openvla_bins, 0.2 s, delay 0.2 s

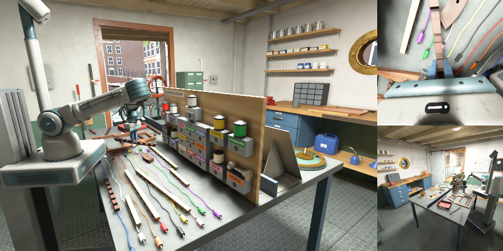R -348 96 1238, 2 97 25, -43 23 -87, 15. Base. Camera 1348, -2 -97 -25

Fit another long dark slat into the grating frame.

123 127 132 127 114 125 0 128 128 128
